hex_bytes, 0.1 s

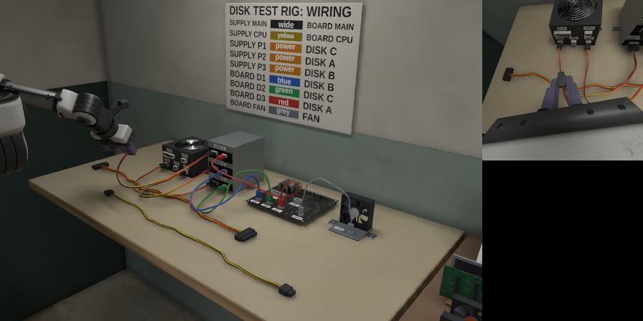R -338 419 1242, 27 72 64, 92 1 -39, 16. Base. Camera 549, 0 34 94, 100 0 0

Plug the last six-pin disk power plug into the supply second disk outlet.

82680A9057417FB8BCFFF800800800
